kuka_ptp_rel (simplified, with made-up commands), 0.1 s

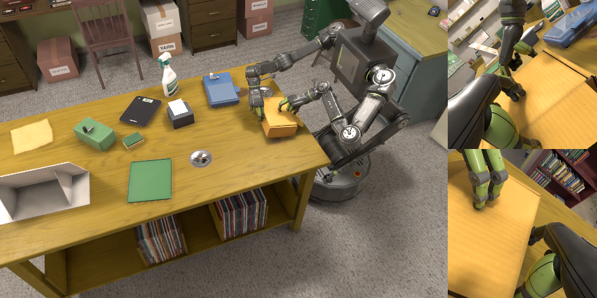R joints 58 11 -38 68 67 -86 -45, 562 -28 820, 1 0 -100, 16 99 0, 93, tips 15 -7 124, 22 101 125, 6 102 125, -10 40 66, -21 39 60. L joints 61 33 -80 135 12 -90 76, 421 31 843, 33 -9 -94, -91 25 -34, 72, tips 14 -2 125, 24 -91 125, 6 -89 124, -10 -41 60, -22 -40 54. Torso joints 313. Base. Camera 1121 1221 2125, -18 -62 -76, -95 31 -3

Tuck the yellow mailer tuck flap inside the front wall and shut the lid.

R: PTP_REL {A1 -0.01, A2 0.01, A3 0.00, A4 0.05, A5 0.00, A6 -0.01, A7 0.03}
R: GRIP(94.8)
R: SET_index({index_x 0.9, index_y 0.4, index_z 0.3})
L: GRIP(74.3)
L: SET_ring({ring_x 0.0, ring_y -0.3, ring_z 0.9})
